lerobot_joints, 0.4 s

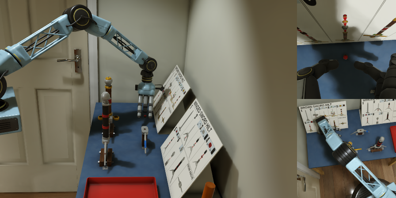R joints -20 58 -17 73 16 53 118, 861 131 45, -3 -4 -100, -46 -88 5, 40, tips 0 -33 158, 30 125 157, 0 30 160, -30 124 157. Torso joints 447. Camera 113 -1361 791, 42 82 -37, 90 -44 4
{"j1.pos": -19.8, "j2.pos": 58.1, "j3.pos": -17.4, "j4.pos": 73.1, "j5.pos": 16.0, "j6.pos": 53.4, "j7.pos": 117.9, "grip.pos": 26, "thumb_x.pos": 0.0, "thumb_y.pos": -32.8, "thumb_z.pos": 157.8, "index_x.pos": 30.3, "index_y.pos": 124.6, "index_z.pos": 157.0, "middle_x.pos": 0.0, "middle_y.pos": 30.2, "middle_z.pos": 159.8, "ring_x.pos": -30.3, "ring_y.pos": 124.5, "ring_z.pos": 157.2, "t1.pos": 447.4}

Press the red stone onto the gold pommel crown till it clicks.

{"j1.pos": -20.0, "j2.pos": 59.6, "j3.pos": -17.4, "j4.pos": 73.3, "j5.pos": 16.4, "j6.pos": 51.4, "j7.pos": 118.4, "grip.pos": 19, "thumb_x.pos": 0.0, "thumb_y.pos": -27.8, "thumb_z.pos": 157.8, "index_x.pos": 30.3, "index_y.pos": 125.1, "index_z.pos": 156.7, "middle_x.pos": 0.0, "middle_y.pos": 25.2, "middle_z.pos": 159.8, "ring_x.pos": -30.3, "ring_y.pos": 123.9, "ring_z.pos": 157.7, "t1.pos": 447.3}
